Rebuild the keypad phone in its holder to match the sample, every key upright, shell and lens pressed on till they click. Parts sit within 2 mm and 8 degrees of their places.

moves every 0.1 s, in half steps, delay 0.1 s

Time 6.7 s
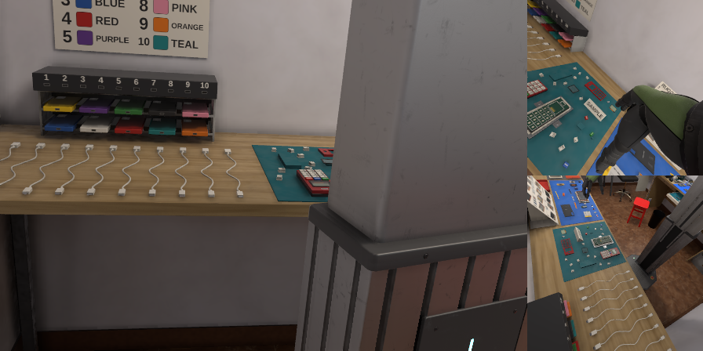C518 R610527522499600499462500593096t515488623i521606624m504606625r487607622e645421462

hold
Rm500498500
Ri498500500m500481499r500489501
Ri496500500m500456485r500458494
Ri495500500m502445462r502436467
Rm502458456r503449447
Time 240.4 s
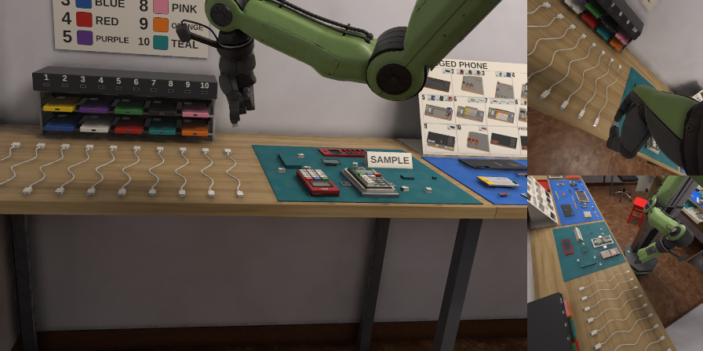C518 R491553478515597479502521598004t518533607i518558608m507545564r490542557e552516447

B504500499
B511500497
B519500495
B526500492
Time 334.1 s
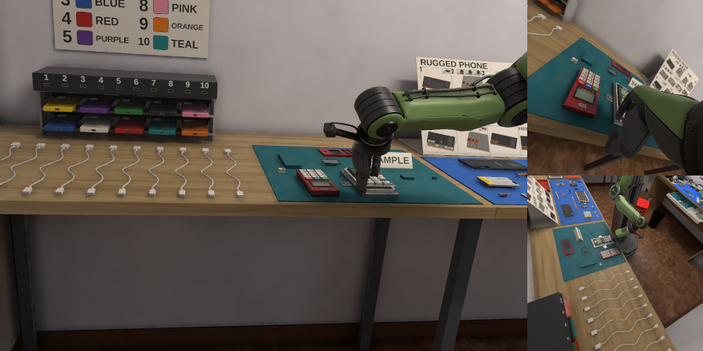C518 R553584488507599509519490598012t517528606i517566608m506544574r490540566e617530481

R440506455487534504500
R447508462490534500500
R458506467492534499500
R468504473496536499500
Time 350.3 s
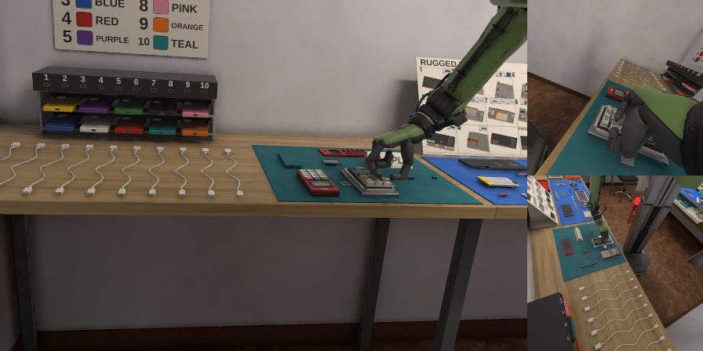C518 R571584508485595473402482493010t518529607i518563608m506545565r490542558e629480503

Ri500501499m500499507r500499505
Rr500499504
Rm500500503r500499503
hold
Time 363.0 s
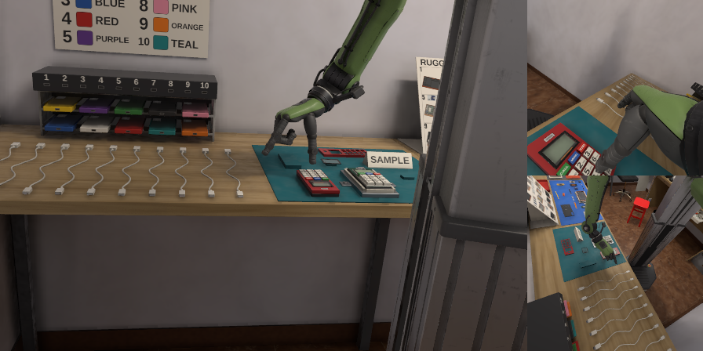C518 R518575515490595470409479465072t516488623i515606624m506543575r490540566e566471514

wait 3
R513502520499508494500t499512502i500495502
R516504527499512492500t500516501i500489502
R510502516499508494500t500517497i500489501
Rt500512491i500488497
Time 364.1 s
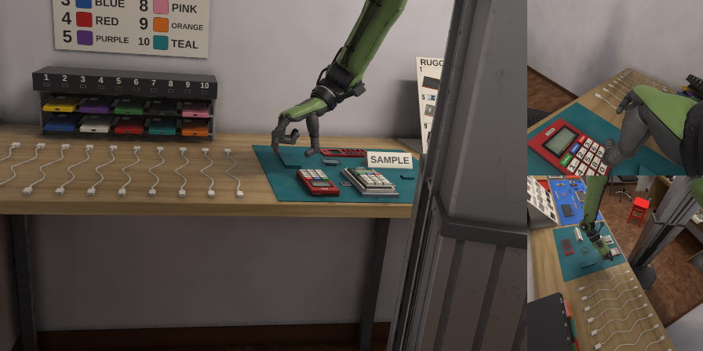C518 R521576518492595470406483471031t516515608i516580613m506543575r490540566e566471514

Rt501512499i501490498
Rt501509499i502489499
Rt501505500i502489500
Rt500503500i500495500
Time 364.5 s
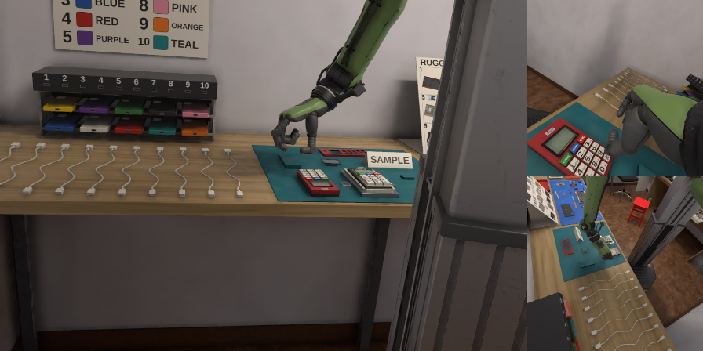C518 R521576518492595470406483471014t517527606i517569608m506543575r490540566e566471514

Ri500499500
Rt499497499i500497499m500500499r500500499
Rt500499500i500498500m501500500r501500500
Rt500499500i500498500r501500500
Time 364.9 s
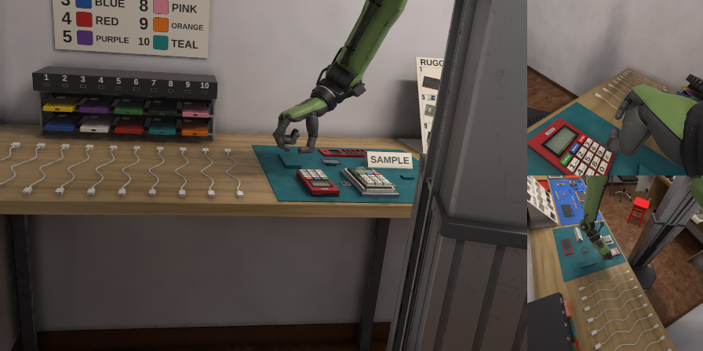C518 R521576518492595470406483471009t517530606i518564608m506543574r490540566e566471514

R503500505500502498500t501503499i501497499m500500498r500500498
R517502521499510494500t500501500i500499500m499500500r499500500
R529502539498518488500t500503499i500497499m500500499r499500499
R533506549499526482500t500501501i499502501m500500501r500500502
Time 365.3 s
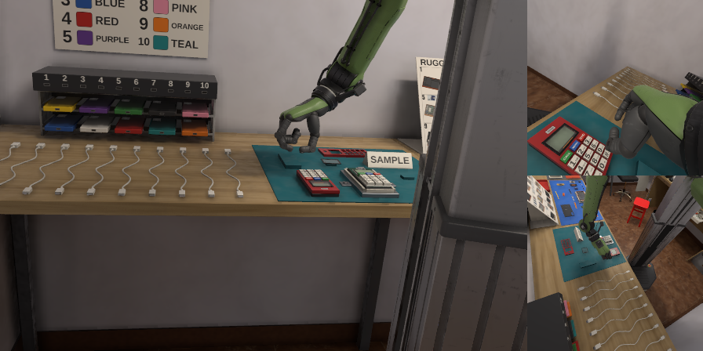C518 R522576520493595470405485473006t517531606i518561607m506543573r490540564e566471514

R523506536500520486500
R508504513
R500502502500502498500
hold
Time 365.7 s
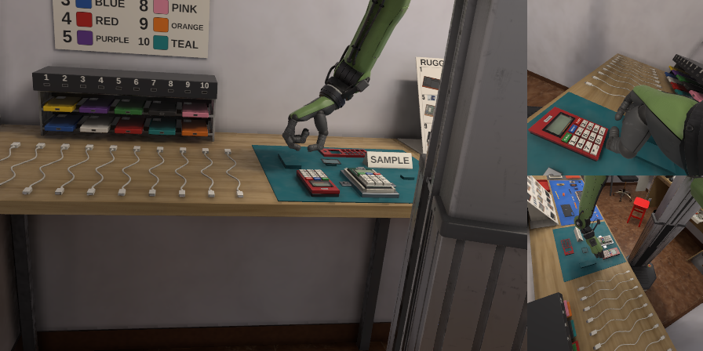C518 R527577527498595470401493486006t517532607i518562608m506543574r490540566e566471514

hold
hold
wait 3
R508500511499506496500
R517500523499512492500
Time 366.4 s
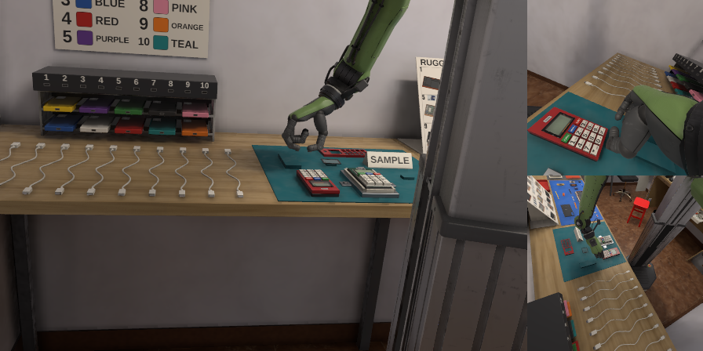C518 R527577527498595470401494486006t517532607i518563608m506543574r490540566e566471514

R520502529500516490500
R522506532501518490500
R522506532501520490500
R524506532502520488500
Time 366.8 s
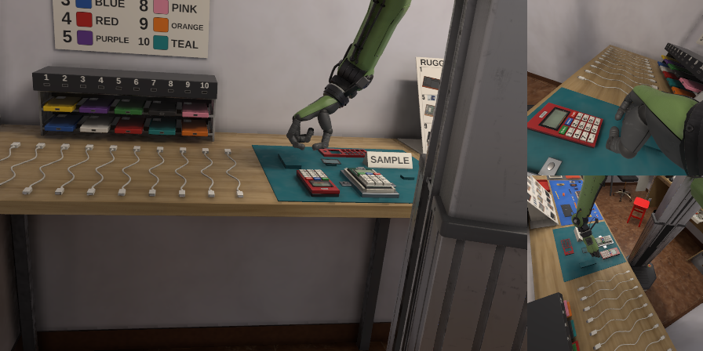C518 R532578533501595470400501497006t517532607i518563608m506543574r490540566e566471513

R522506530502520488500
R518506529502520488500
R514506528503520490500
R514504530503520490500
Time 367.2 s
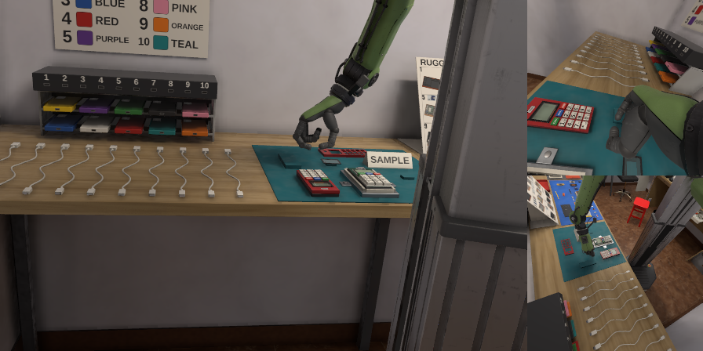C518 R536579540505595470401509513006t517532607i518563608m506543574r490540566e567471513

R514504528503522490500
R514506526503522490500
R518506527503522492500
R520504527503522492500
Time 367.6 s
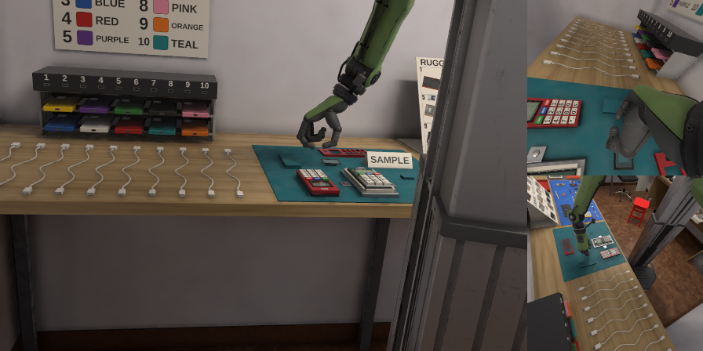C518 R540580546507596471405515528006t517532607i518563608m506543574r490540566e567472513

R518504527503520492500
R515504524505520493500
R513504524505522493500
R513504522505522493500
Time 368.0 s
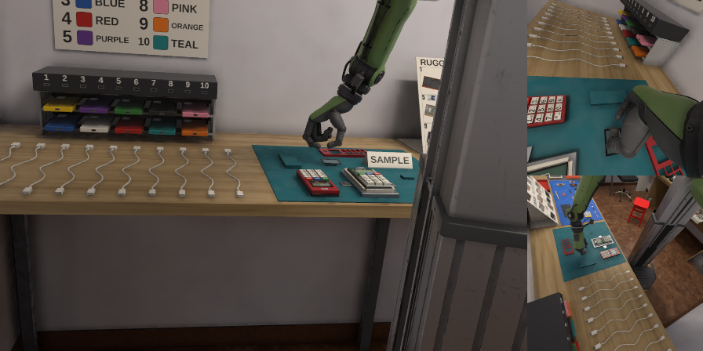C518 R544581552508596473412519543006t517532607i518563608m506543574r490540566e567472513

R515504522505522495500
R517504523505522495500
R515504520505522495500
R515504518505522495500
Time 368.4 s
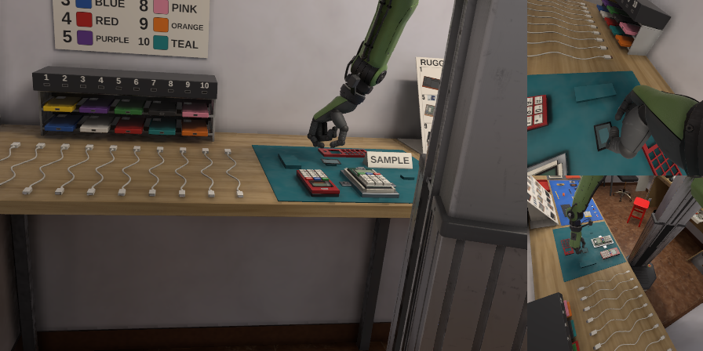C518 R547582557508596475422521558006t517532607i518563608m506543574r490540566e568472512

R515504518505522497500
R515504518505522497500
R515504520505522497500
R515504518507522497500
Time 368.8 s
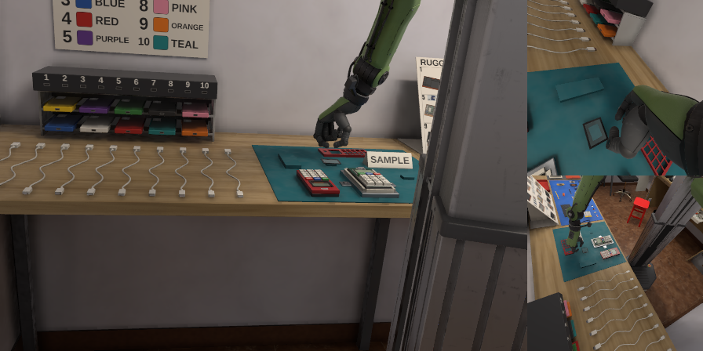C518 R550582561506597477433522571006t517532607i518563608m506543574r490540566e569473512

R513504518507522497500
R511502518507522497500
R511504518506522499500
R511504518508522499500
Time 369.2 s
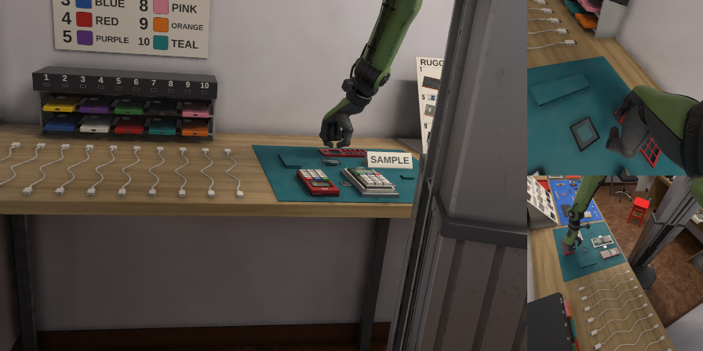C518 R554583565505598480446519582006t517532607i518563608m506543574r490540566e569473512

R514502516508522499500
R512502516508522499500
R512502516508522501500
R512504514510522501500
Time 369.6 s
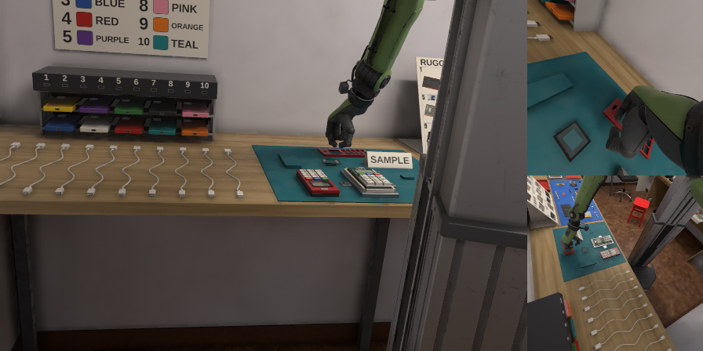C518 R556584569502599485461515591006t517532607i518563608m506543574r490540566e570474511

R512504514510522501500
R508504513510520501500
R508502513508518501500
R508502511508516503500
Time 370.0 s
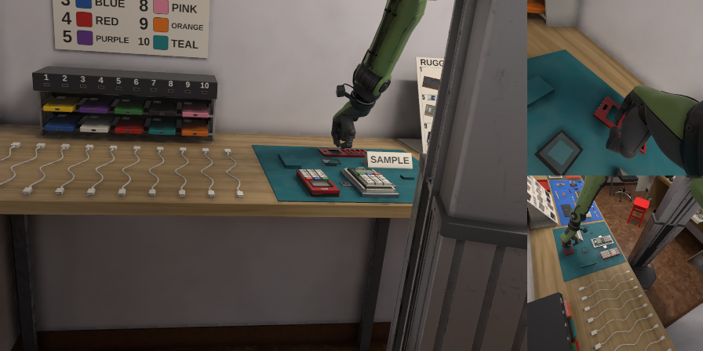C518 R558585572499600491476508597006t517532607i518563608m506543574r490540566e571476510

R507500507
R504500503502504500500
R500498500
hold
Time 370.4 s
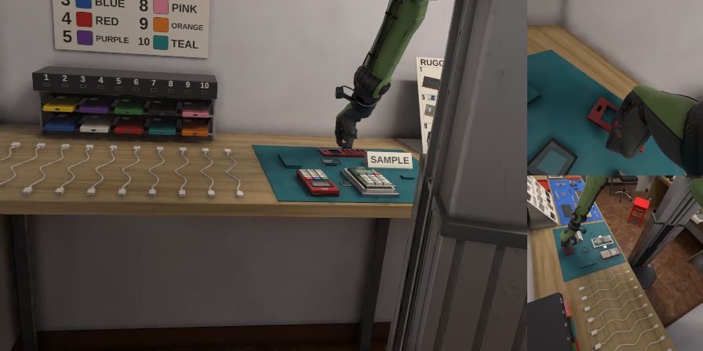C518 R560585574498600494484505599006t517532607i518563608m506543574r490540566e571478509

hold
hold
hold
R500514498504500503500
R500528498508500503500
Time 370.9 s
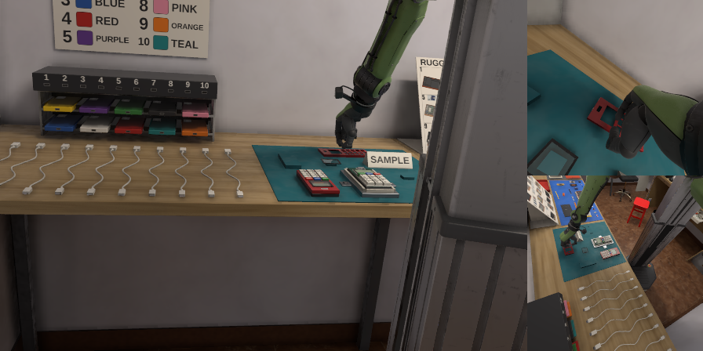C518 R560585574498600494484505599006t517532607i518563608m506543574r490540566e571477509

R500526498506500503500
R498514500
R498506500502500500500
R500504500502500500500
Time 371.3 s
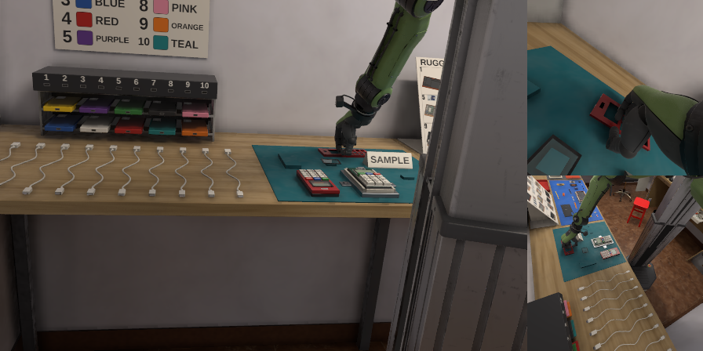C518 R560590574496600498484501599006t517532607i518563608m506543574r490540566e572484505

hold
R500500500
hold
hold
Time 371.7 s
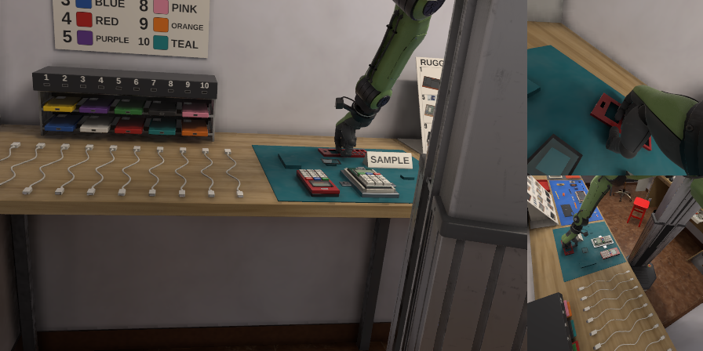C518 R560590574496600498484501599006t517532607i518563608m506543574r490540566e572485505

hold
R498502500
hold
R500502500
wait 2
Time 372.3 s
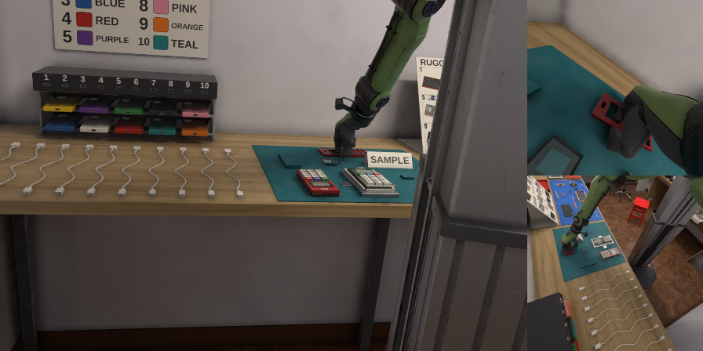C518 R559591574495600499484500599006t517532607i518563608m506543574r490540566e572486505

hold
Rt500505500i501495500
hold
Ri501495500
hold
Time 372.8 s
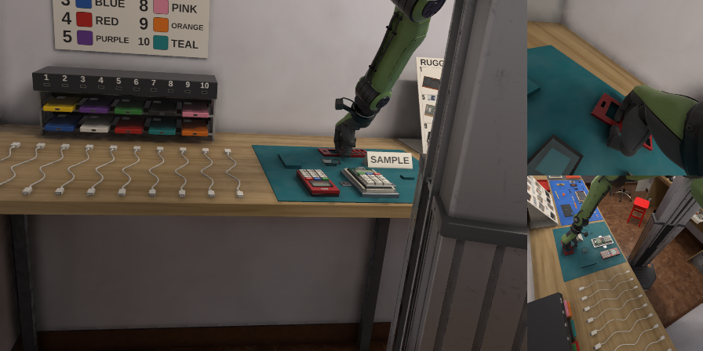C518 R559591574495600499484500599000t517536607i519559608m506543574r490540566e572486505

Rt500498500
Rt500500498i500496498m500500499r500500499
Rm500500498r500500498
Rt501503498i501495498m500500497r500500497
Rt501504498r500500497
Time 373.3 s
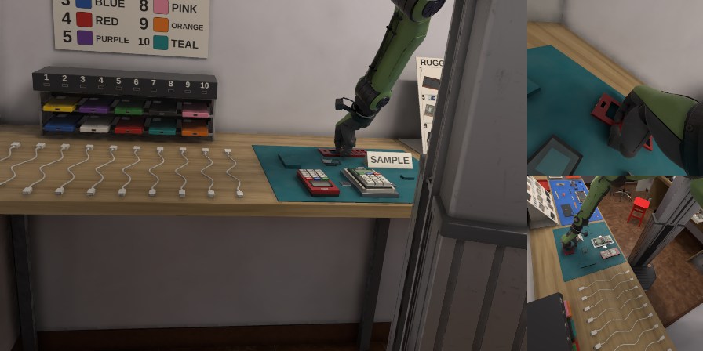C518 R559591574496600499484500599000t517535606i519556608m506543573r490540566e572486505

Rt501505498i501495498m500500497r500500497
Rt500506497i500494497m500500497r500500497
R498494500i501494497m500500497r500500497e500496500
R498482500m500500497r500500497e500484500
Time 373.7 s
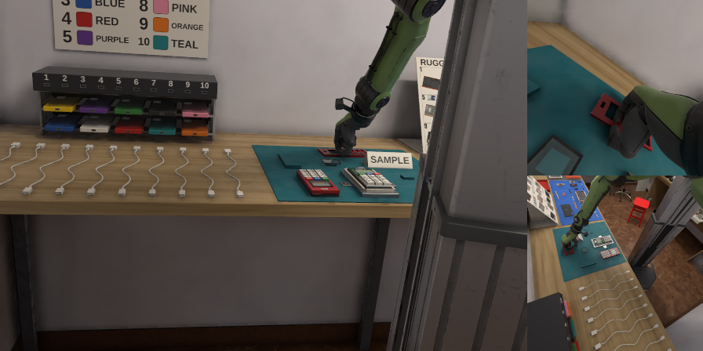C518 R559591574495600499484500599000t518535606i519555608m506543569r490540562e572486505

R500468500t501506498m500500497r500501497e500470500
R500462498t501505498i501495497m500500497e500466498
R500470498t501504499r500501498e500472498
Ri500496498m500501498r500501499e500490498
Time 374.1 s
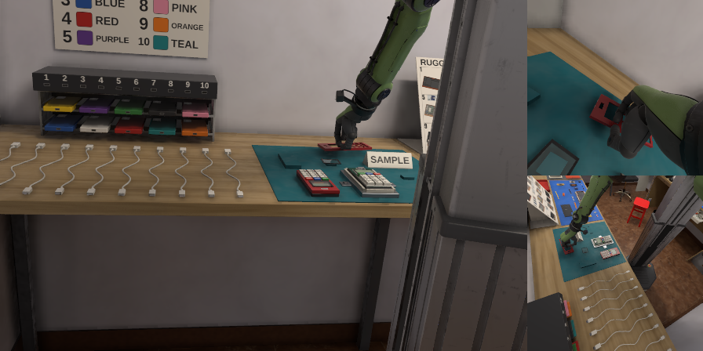C518 R559585574496600499483500599000t517535606i519555608m506543566r490541558e572480505

Rt500503499m500501500
Ri500497498r500500501
Rm500500502r500500502
Rt500502499i500498499m500500502
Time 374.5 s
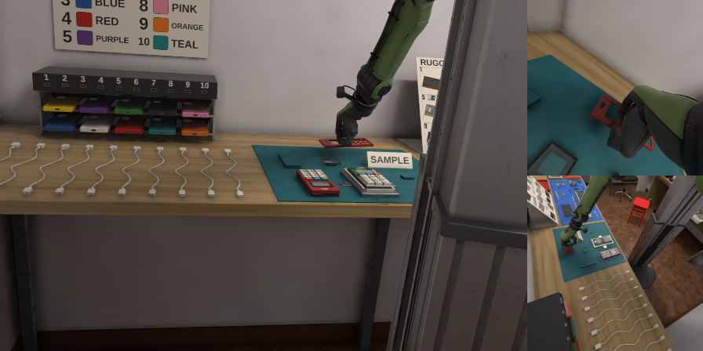C518 R559584574495600499484500599000t517535607i519555608m506544564r490542557e572479505

R493498495m500500503r500500502
R471498479501500494500r500499502
R447498464501500490500m500500502
R429498449505504491500
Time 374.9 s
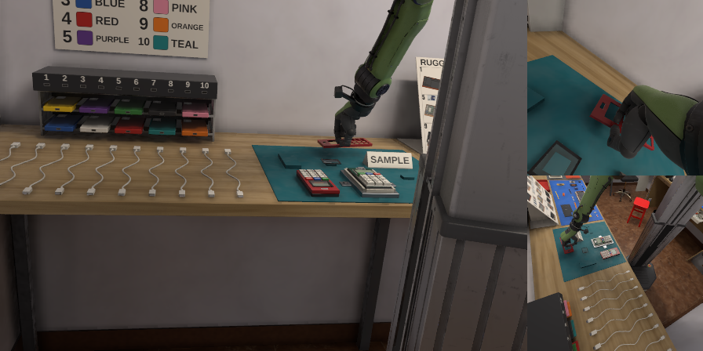C518 R557583572497600499484501599000t517535607i519555608m506544567r490542560e572477506

R420498441509512493500m500500501r500500501
R421494436512522500500
R427492434514528504500m500500501
R433492437511532508500
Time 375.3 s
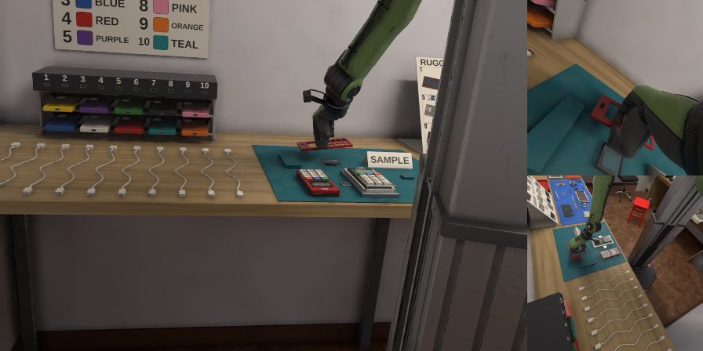C518 R541583561502600505492495600000t517535606i519555608m506544568r490541561e572474507

R440494442509532509500
R445496445507534509500
R451496448505534509500
R455494451504534511500
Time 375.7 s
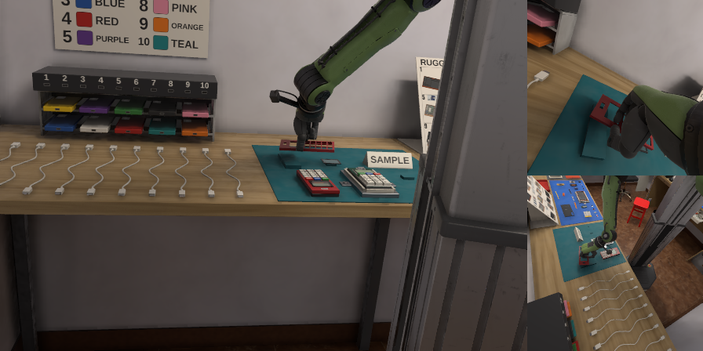C518 R527581548497599513517488598000t517535606i519555608m507544569r490541561e572483503

R456494453502536510500
R454496455501536508500
R454498455499534508500
R454496457497534508500
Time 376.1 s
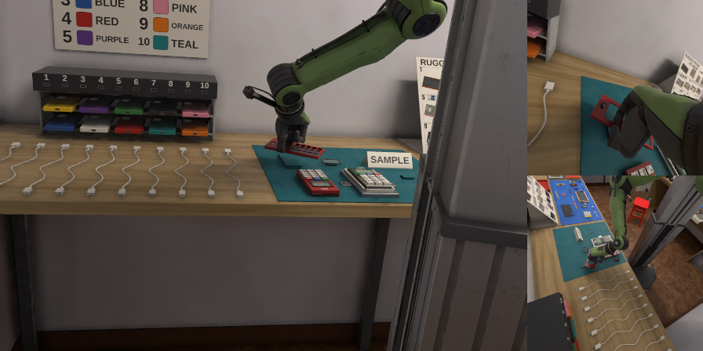C518 R517580538494598517543488589000t517535606i519555608m507544569r490541561e569496495

R454496459497536506500
R452498458495536505500
R450498456493536505500
R450498456493534503500
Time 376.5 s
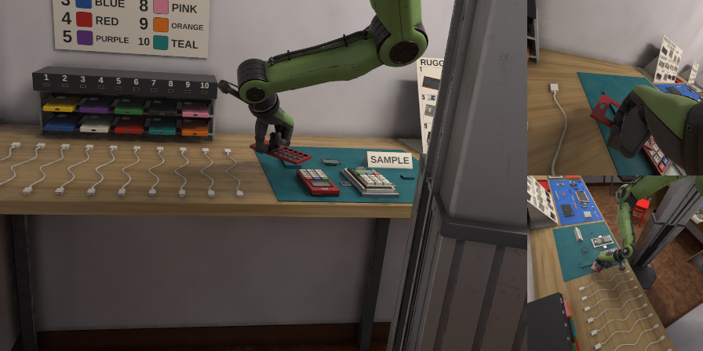C518 R505580527494599516568493573000t517535606i519555608m507544569r490541561e557511486

R452496458493534503500
R457496465494530501500
R466496473494524499500
R480498485496512499500
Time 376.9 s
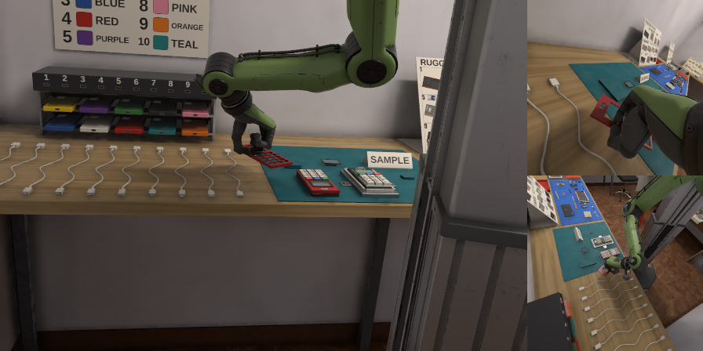C518 R496579519495599513582496557000t517535606i519555608m507544569r490541561e547517482

hold
hold
R500500500
B499500496
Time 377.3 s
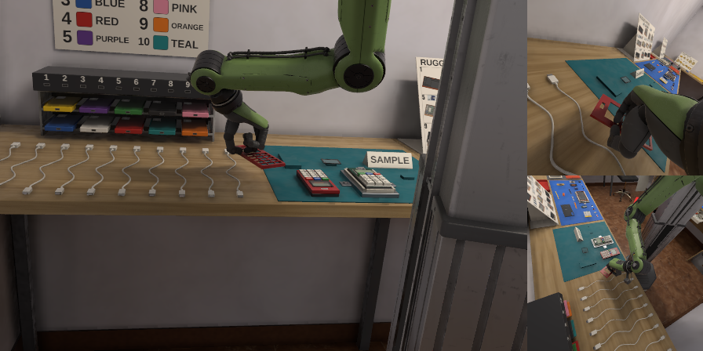C518 R494579517496599512585497552000t517535606i519555608m507544569r490541561e543519481

B497500484
B494500467
R504500501 B491500452
B489501441
